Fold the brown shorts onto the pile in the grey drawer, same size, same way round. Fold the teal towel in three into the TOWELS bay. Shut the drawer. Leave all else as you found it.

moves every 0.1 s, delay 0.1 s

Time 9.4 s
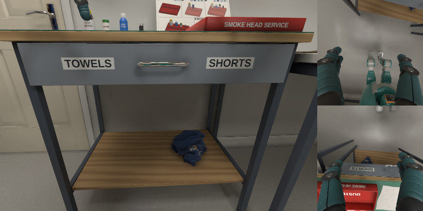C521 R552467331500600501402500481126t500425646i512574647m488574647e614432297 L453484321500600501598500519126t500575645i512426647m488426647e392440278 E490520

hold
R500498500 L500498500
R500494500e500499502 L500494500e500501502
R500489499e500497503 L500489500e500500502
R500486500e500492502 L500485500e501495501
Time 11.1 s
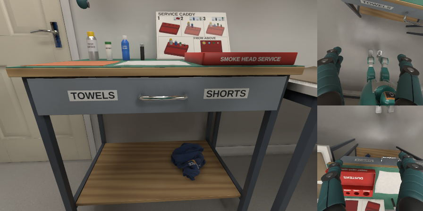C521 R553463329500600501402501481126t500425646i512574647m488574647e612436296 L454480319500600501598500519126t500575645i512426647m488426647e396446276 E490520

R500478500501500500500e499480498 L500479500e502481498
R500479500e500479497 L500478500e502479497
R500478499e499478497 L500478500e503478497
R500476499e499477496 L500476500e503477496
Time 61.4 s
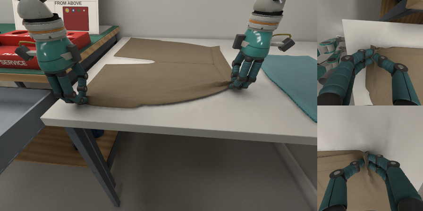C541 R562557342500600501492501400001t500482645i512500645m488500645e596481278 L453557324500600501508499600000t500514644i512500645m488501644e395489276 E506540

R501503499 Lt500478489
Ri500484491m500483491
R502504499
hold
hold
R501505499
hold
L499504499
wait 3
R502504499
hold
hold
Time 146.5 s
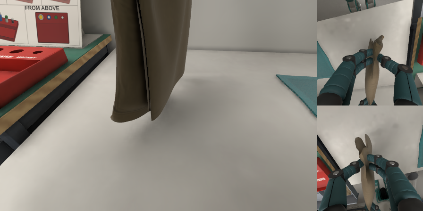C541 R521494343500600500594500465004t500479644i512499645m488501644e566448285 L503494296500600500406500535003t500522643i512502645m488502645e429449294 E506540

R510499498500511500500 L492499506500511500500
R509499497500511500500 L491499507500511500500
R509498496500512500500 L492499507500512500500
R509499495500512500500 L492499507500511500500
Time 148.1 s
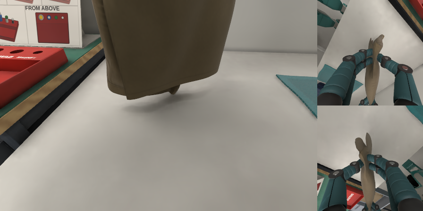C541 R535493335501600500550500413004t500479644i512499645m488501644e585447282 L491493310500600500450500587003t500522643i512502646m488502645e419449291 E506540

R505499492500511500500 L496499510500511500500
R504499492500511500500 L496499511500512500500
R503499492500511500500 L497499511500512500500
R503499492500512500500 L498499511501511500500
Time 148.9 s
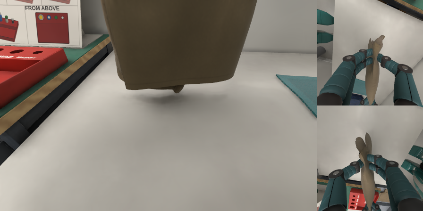C541 R538493327501600500515500401003t500480644i512499645m488501644e593446278 L488493320500600500485500599003t500522643i512502646m488501645e420451292 E506540

R501499491500511500500 L500499511500511500500
R502499491500512500500 L501499511501511500500
R501499492500511500500 L501499511501511500500
R501499494500509500500 L500499509500509500500
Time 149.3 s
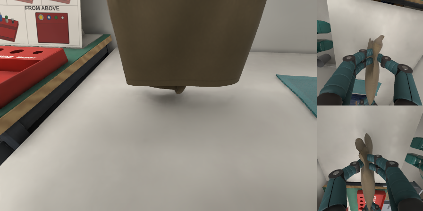C541 R539493324501600500498500400003t500480644i512499645m488501644e596445277 L488493325499600500502500600003t500522643i512502646m488501645e422452293 E506540

R500499495500507500500 L500499506500507500500
R500500497 L500499503
R500500499
hold
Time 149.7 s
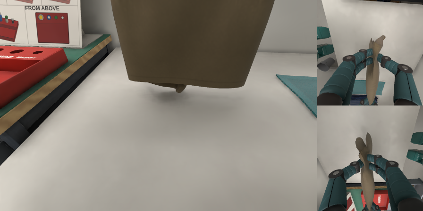C541 R539493322501600500492500400003t500480644i512499645m488501644e597445276 L488493327499600500508500600003t500522643i512502646m488501645e423452293 E506540

hold
hold
hold
hold
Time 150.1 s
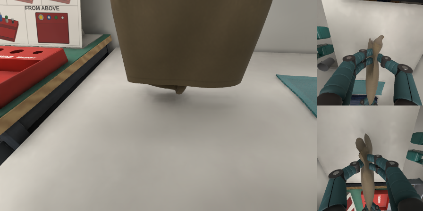C541 R539493322501600500492500400003t500480644i512499645m488501644e597445276 L488493327499600500508500600003t500522643i512502646m488501645e423452293 E506540

B496501500
B488502500
B477504500
B466507501
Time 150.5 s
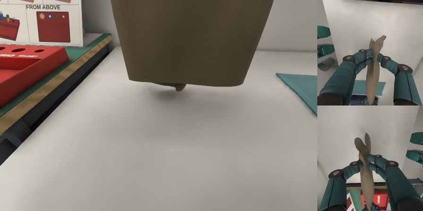C541 R539493323501600500492500400003t500480644i512499645m488501644e597445277 L488493327499600499508501600003t500522643i512502646m488501645e423452293 E506540

B456509501
B449510501
B443511500
B438512500
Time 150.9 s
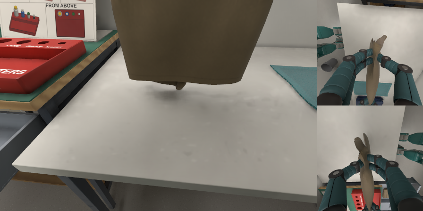C541 R539493322501600500492500400003t500480644i512499645m488501644e597445276 L488493327499600500508500600003t500522643i512502646m488501645e423452293 E506540

B436512501
B436512501
B437512501
B441512501
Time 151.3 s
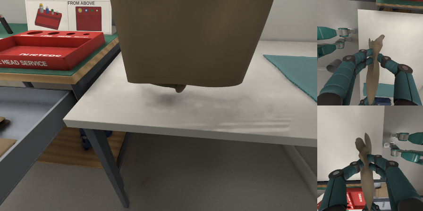C541 R539493322501600500492500400003t500480644i512499645m488501644e597445277 L488493327499600500508500600003t500522643i512502646m488501645e423452293 E506540

B447511501
B454509501
B462507500
B472505500
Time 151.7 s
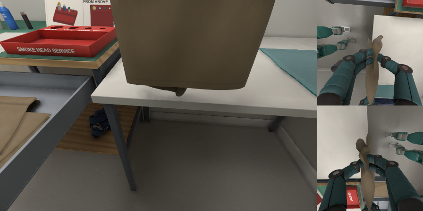C541 R539493322501600500492501400003t500480644i512499645m488501644e597445277 L488493327499600500508500600003t500522643i512502646m488501645e423452293 E506540

B483503500
B493502500
B499502500
B501503500
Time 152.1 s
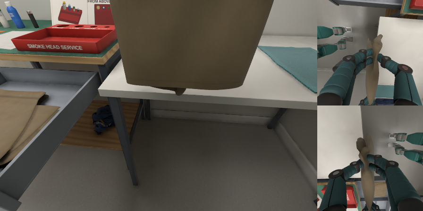C541 R539493322501600500492500400003t500480644i512499645m488501644e597445276 L488493327499600500508500600003t500522643i512502646m488501645e423452293 E506540

B500506500
B499509500
B498512500
B498515500
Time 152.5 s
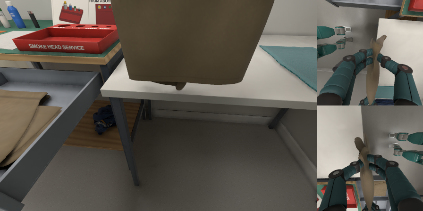C541 R539493322501600500492500400003t500480644i512499645m488501644e597445276 L488493327499600500508500600003t500522643i512502646m488501645e423452293 E506540

B499517500
B499519500
B498521500
B498524500
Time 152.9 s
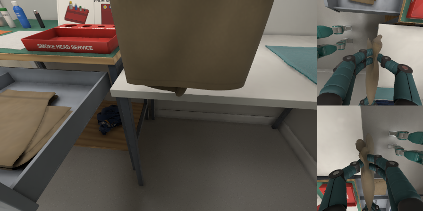C541 R539493323501600500492500400003t500480644i512499645m488501644e596445276 L488493327499600500508500600003t500522643i512502646m488501645e423452293 E506540

B498526500
B498528500
B498529500
B497531500
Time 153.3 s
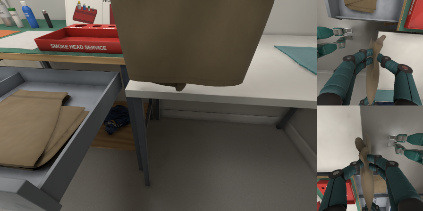C541 R539493322501600500492500400003t500480644i512499645m488501644e597445276 L488493327499600500508500600003t500522643i512502646m488501645e423452293 E506540

B497533500
B497534500
B497535500
B497536500
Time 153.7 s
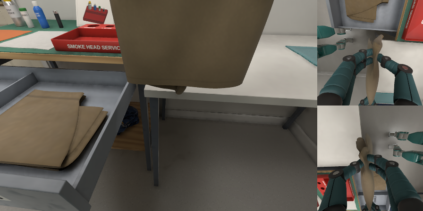C541 R539493322501600500492500400003t500480644i512499645m488501644e597445276 L488493327499600500508500600003t500522643i512502646m488501645e423452293 E506540

B498538500
B497539500
B497539500
B497539500
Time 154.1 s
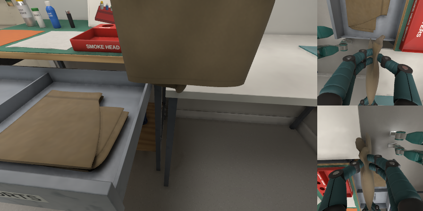C541 R539493322501600500492500400003t500480644i512499645m488501644e597445276 L488493327499600500508500600003t500522643i512502646m488501645e423452293 E506540

B497539500
B497540500
B497540500
B497539500
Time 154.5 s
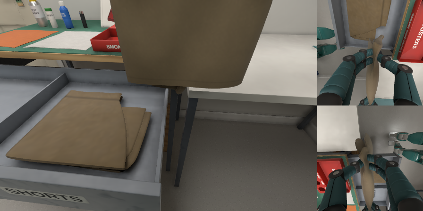C541 R539493322501600500492500400003t500480644i512499645m488501644e599445276 L488493327499600500508500600003t500522643i512502646m488501645e425452293 E506540

B497538500
B497537500
B497537500
B497537500
